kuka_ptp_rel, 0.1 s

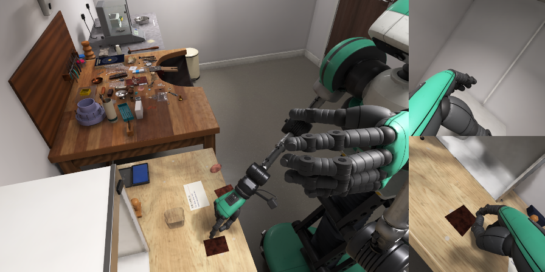R joints 20 9 -41 91 -1 -55 28, 512 20 25, 19 6 -98, 93 31 20, 0, tips 33 78 94, 29 109 121, 5 40 64, -10 37 59, -22 38 55. L joints 57 16 5 126 11 -87 77, 499 267 659, 86 -50 -11, -50 -81 -31, 96, tips 15 12 123, 21 -106 124, 4 -106 125, -13 -107 122, -28 -104 102. Torso joints 391. Camera 645 467 854, -13 -74 -66, -97 22 -5

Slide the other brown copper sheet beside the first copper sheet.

R: PTP_REL {A1 1.05, A2 0.10, A3 -1.73, A4 -2.14, A5 -0.31, A6 1.38, A7 2.03}
L: PTP_REL {A1 0.04, A2 -0.01, A3 -0.05, A4 0.02, A5 -0.03, A6 -0.04, A7 0.02}
